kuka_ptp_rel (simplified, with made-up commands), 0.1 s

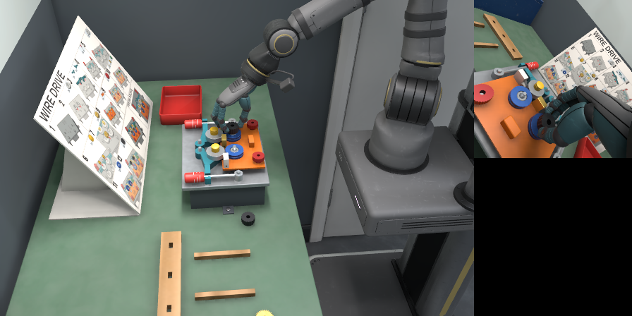R joints -65 -17 -69 128 -10 23 -12, 447 -15 943, 0 -1 -100, 98 21 0, 22, tips 13 23 104, 21 56 105, 5 58 105. Torso joints 484. Base. Camera 507 832 1583, -6 -75 -66, -100 8 0

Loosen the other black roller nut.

PTP_REL {A1 -5.72, A2 -6.93, A3 -3.41, A4 -4.95, A5 -1.80, A6 7.89, A7 -10.75}
GRIP(6.6)
